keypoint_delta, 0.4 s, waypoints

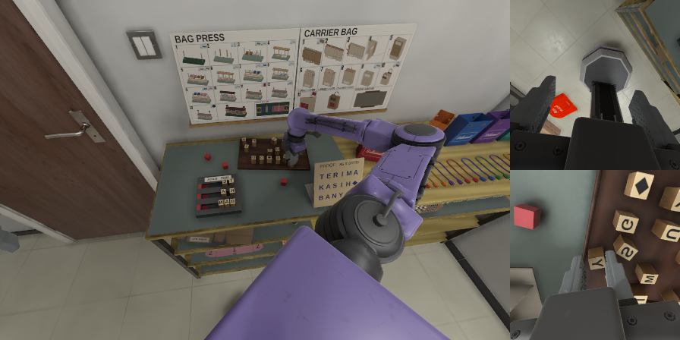R 155 622 563, 0 100 0, -36 0 93, 27. L -394 281 58, 0 100 0, 69 0 72, 94. Head -46 51. Camera 687, 0 78 63, 100 0 0

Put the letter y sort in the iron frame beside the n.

R501521501500499500499499500 L500500500499500500500500499
